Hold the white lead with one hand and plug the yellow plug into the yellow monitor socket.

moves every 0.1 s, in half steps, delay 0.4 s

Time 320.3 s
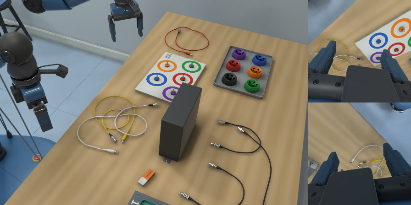C544 R429659404504600502449501586094e350622417 L482659511507600493594496533094e402626516

hold
B502502499
B507509495
B515518489
B521525485
B526530482
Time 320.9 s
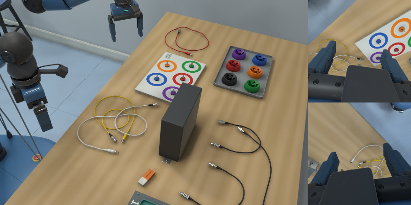C544 R429659404504600502449501586094e350622417 L482659511507600493594496533094e402626516

B529534480
B530535479
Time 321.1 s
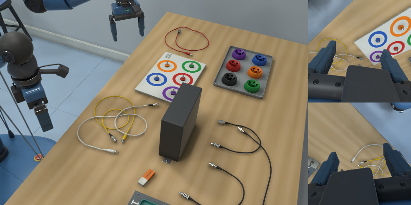C544 R430659404505600502450501587094e352622418 L484658510507600493595495532094e404626516

B529534479
B526530481
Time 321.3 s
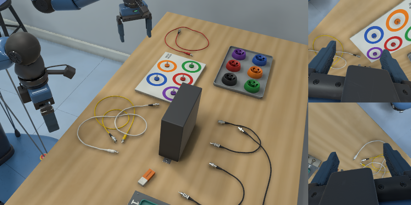C544 R436659403505600501453501588094e357622419 L493659508507600493595495529094e412626516

B522525484
B516518488
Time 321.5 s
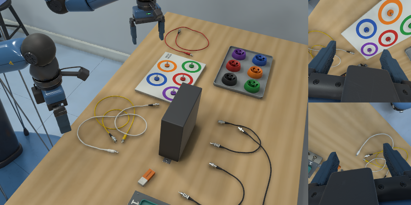C544 R444659403504600501455501590094e365622421 L505659506506600493596496526094e422626516

B509511493
hold
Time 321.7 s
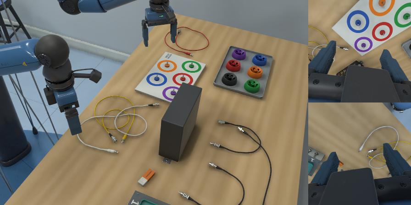C544 R451659402504600501458501591094e373622423 L515660503506600493597496523094e433626516

hold
hold
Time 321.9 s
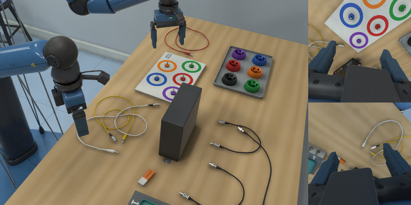C544 R456659401504600501460501592094e379622424 L522660500505600492598496521094e441626515

hold
hold
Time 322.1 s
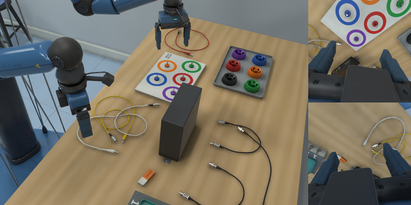C544 R458660401504600501461501592094e381622424 L525660499505600493598496520094e445626515

hold
hold
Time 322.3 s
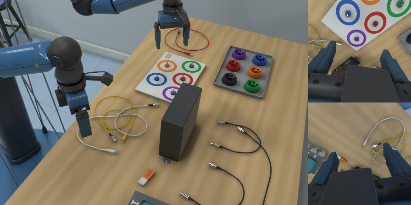C544 R457659401504600501461501592094e381622424 L524659500506600492598496520094e445626515

hold
hold
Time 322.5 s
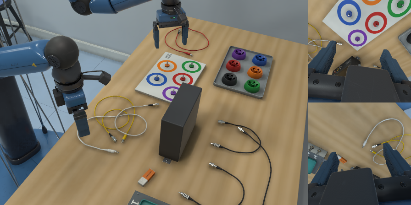C544 R456659401505600501461501592094e381622424 L523659499506600492598496520094e445626515

R497504503499490497460 L491502491498516499460
R497510507496478494460 L488510479496534498460
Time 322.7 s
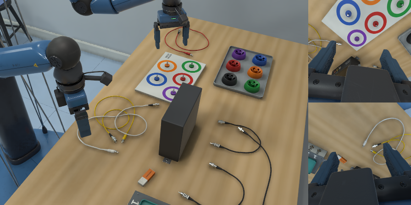C544 R457659401504600501461501592094e381622424 L524659500506600492598496520094e445626515

R495518511493466490460 L482518467495552497460
R494522513492456490500 L477522459493566497500
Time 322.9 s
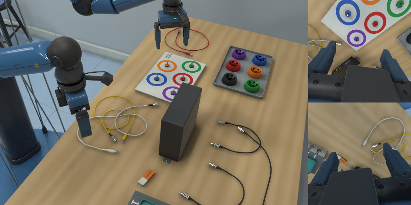C544 R457659401504600501461501592094e381622424 L524659500506600492598496520094e445626515

R493524515490452489460 L474522455491572496460
R493522515488452488460 L474520457489572495460
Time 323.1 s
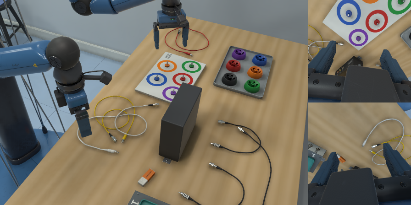C544 R457660401506600501456502590094e381623424 L523660498505599491599496511094e445626515

R493524515488452488460 L472522456488572492460
R493524515488452488472 L474522455489572491463
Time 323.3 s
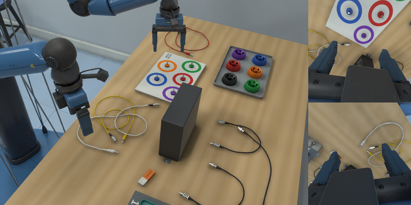C544 R456662402510600499443506582081e378624426 L520662494504599488599495489082e443626514

R494524513487452490500 L474522455488572488500
R496522514484454491500 L474522457486572487500
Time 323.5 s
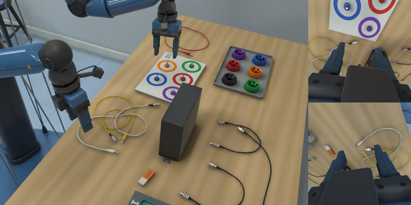C544 R456665404515599497429513570053e374626427 L518665489502599484592492462054e441627514

R495524515483454490500 L474522457487572485500
R493524515482454492500 L474522455485570484500
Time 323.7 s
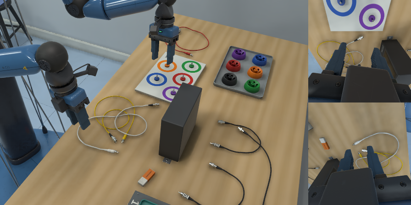C544 R455668406520598495418519554024e369628429 L515667484500598479578487438050e439628513

R493522515480454491500 L474522457485570484500
R493522515480454491500 L474522457484570482500
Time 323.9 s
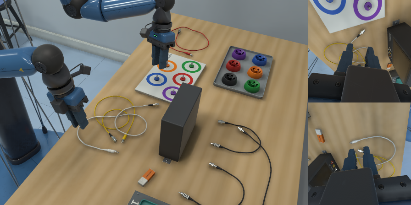C544 R454670407524597494411525537017e365629430 L512670479498597475557481420021e438628513

R493524515479456493500 L474520455483568479500
R493522515477456492500 L476520456483568479500
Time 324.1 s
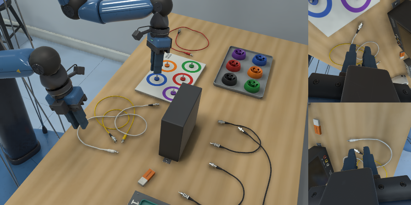C544 R454673409529595492407530519017e361630432 L509672474496596471531473409017e436629513

R493522515476456491500 L474522455482568476500
R495522515475458493500 L474522457480566476500
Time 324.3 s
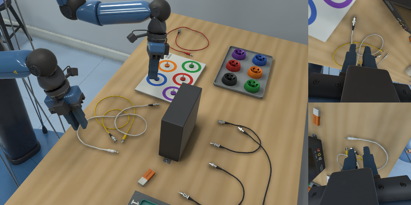C544 R453676410534594491406534499017e357631433 L506675469493594467504467406017e435629512

R493522515474458495500 L474520457481566474500
R493522515474458495500 L475520458479566473500
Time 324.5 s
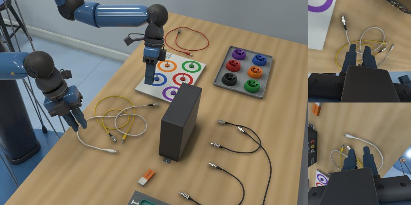C544 R453678412538592489409536480017e353632434 L503677464491592463477462411017e433630512

R493524515472458494500 L474522457478566470500
R494524513472458494500 L474520457478564470500
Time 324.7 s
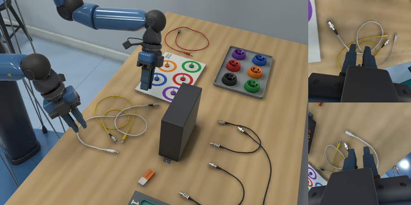C544 R452681414543589487415536462017e349632436 L500680459489591459451459423017e432630512

R493522515471460496500 L474520455477562468500
R493522515469462497500 L476520456476562467500
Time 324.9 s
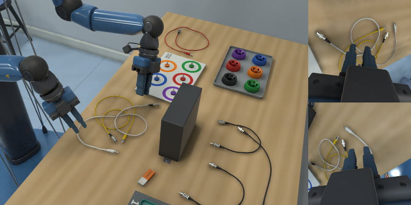C544 R451683415547587485423532445017e345633436 L497682454488588455429460441017e431630511

R493522515467462496500 L475520460477560468500
R493520515469464495500 L478518461479554468500
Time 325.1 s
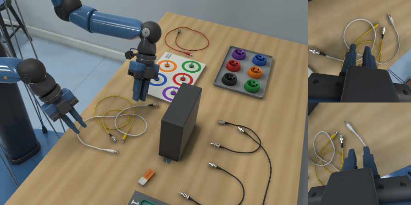C544 R450686417552584484434527430017e342633437 L494685449485586451413465465017e430630511

R496514509478474496500 L481514469483542475500
R497510507486484498500 L487508481489528482500
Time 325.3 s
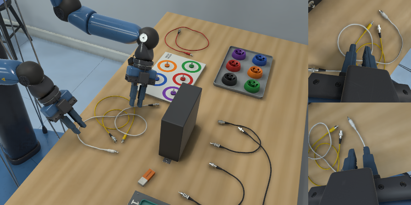C544 R450689418555581483446519418017e339633437 L492687444484584447404475490017e430630510

R498504504492492498500 L495504491493514490500
hold
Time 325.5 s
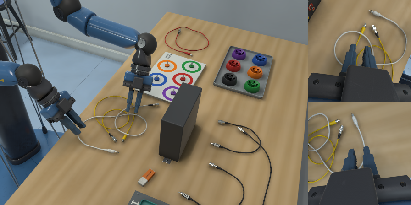C544 R449691420559578481460508409017e336633437 L489690440482581444402487514017e430630510

hold
hold
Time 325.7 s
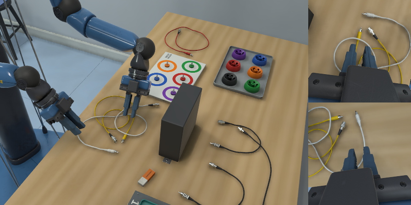C544 R449693421562576480468502405017e334632438 L487691437481579442404497528017e430630509

R515514487499508497500 L493510481497500501500
R529530476498516495500 L488522464495500502500
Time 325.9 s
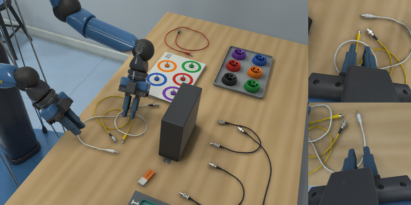C544 R449693421563575480470500405017e334632438 L487691436480579442405500532017e430630509

R533532476499518493500 L489528457492500503500
R529530480499516493500 L491528458492500503500
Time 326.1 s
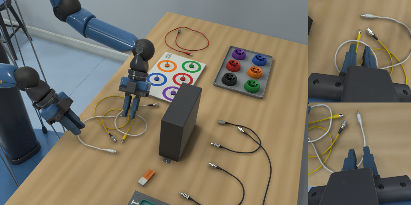C544 R449693421563575480470500405017e334632438 L487691436480579442405500532017e430630509

R520528485498512495500 L492526465
R513526491499506497500 L492526474497500501500
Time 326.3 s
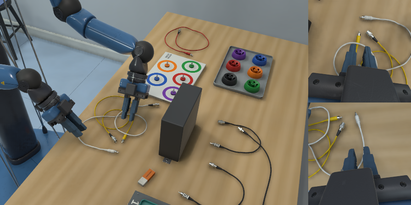C544 R451695419563574477466500406017e335633437 L486693433480578440405500532017e430630508

R507520494 L496526485
R503516497500502500483 L496526494498500499500
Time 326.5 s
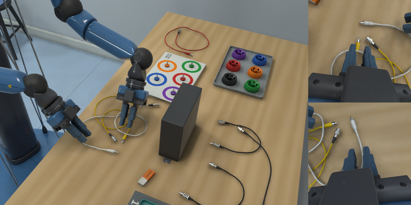C544 R454699417563572472460500409017e340633437 L484696429479576438405500532017e432629506

L500518504
L504510511
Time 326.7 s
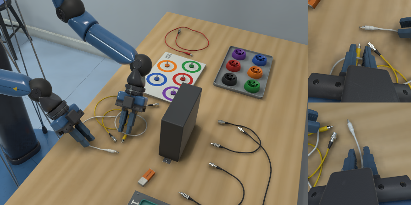C544 R457702415563571469456500410017e344633437 L484700425478575437405499532017e433628504

R500504500
hold
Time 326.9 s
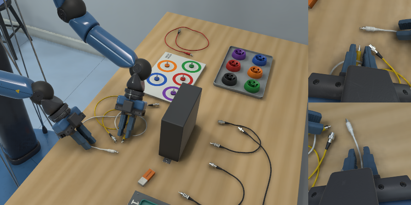C544 R457704415563571469456500410017e346633437 L483703423478574437405500532017e435628502

L500500500500500500492
L500500500500500500491
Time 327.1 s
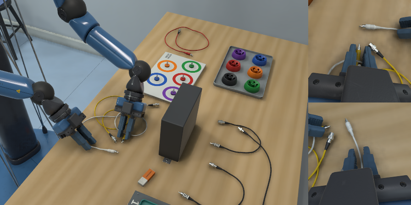C544 R457705415563571468455500411014e346633437 L483704424479574436405500532017e436627502

L502500501500500500491
L502500501500500500495
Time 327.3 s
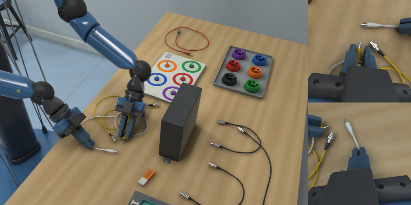C544 R457705415563571468455500411002e346633437 L484705425479574436405500532017e436627502

L502500501500500500495
L500500500500500500495
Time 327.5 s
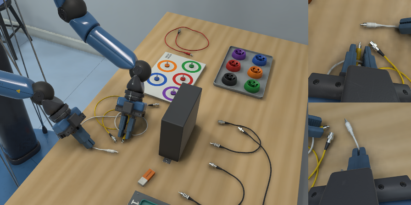C544 R457705415563571468455500411002e346633437 L483705425479574436405500532017e436627502

hold
hold
hold
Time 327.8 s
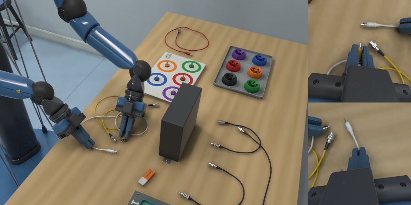C544 R457705415563571468455500411002e346633437 L484704425479574436405500532010e436627502

hold
R500500500 L499496482500494500500
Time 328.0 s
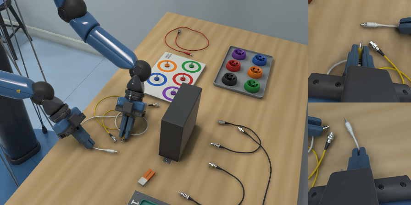C544 R457705415563571468455500411002e346633437 L483704425479574436405500532010e436627502

R500496500 L499492464502486501500
L501490461502478501500
L506490463500470500500
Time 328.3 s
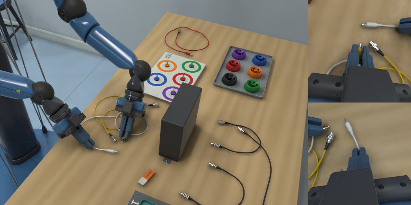C544 R457705415563571468455500411002e346633437 L483704425479574436405500532009e436627502

L512492468500466500500
L517494477500464500500
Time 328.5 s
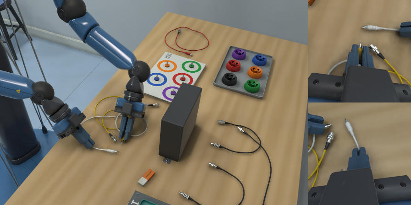C544 R457705415563571469455500411002e346633437 L483704422481574436404500529009e436627502

L524492487500462500500
L528494495503460499500
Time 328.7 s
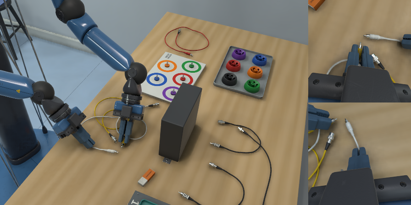C544 R457704415563571469455500411002e346633437 L484703418487575435402499519009e434628501

L533496504503460499500
L536494512503458499500
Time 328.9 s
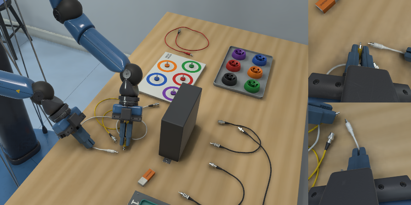C544 R457704414563571469455500411002e346633437 L485702414496575434400499506009e432628501

L537494515502458501500
L539494516500456500500
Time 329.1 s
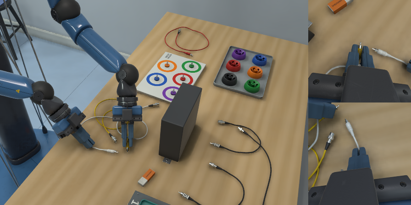C544 R457704415563571469455500411002e346633437 L488701413506575434400499491009e430629502

L538496518499456497500
L538494518499458497500
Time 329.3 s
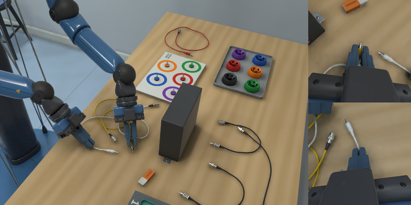C544 R457704414563571469455500411002e346633437 L492701414516576437403500475009e429629503

L533494515496464498500
L526494510496472498500
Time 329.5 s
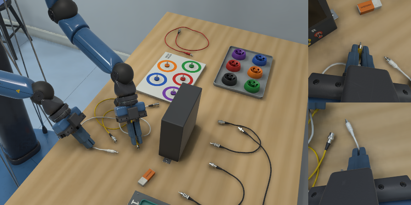C544 R457704414563571469455500411002e346633437 L497700416526576441409499460009e427630503

L513498506498486499500
hold
